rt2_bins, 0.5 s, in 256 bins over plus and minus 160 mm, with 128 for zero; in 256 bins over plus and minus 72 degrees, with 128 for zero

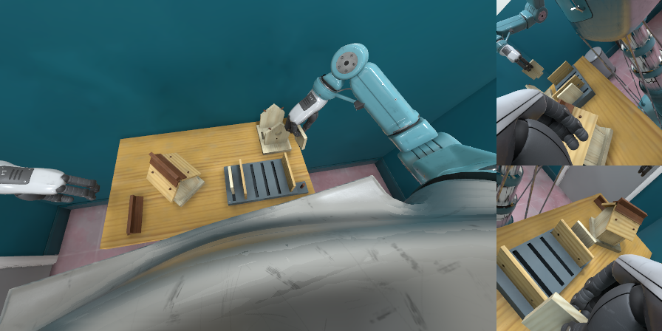R 379 -282 190, 1 -18 -98, -1 98 -18, 5, tips 15 36 124, 21 55 125, 4 56 125. L 327 338 239, 0 0 -100, 10 99 0, 38, tips 15 -20 124, 21 -73 125, 4 -73 125. Base. Camera 95 -18 651, 42 -13 -90, -29 -96 0

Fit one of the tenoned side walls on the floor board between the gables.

0 198 95 109 124 129 132 255 128 128 128 128 128 128 128 128 128 128 128 128 128 128 128 154 128 128 128 128 128 128 128 128 128 128 128 128
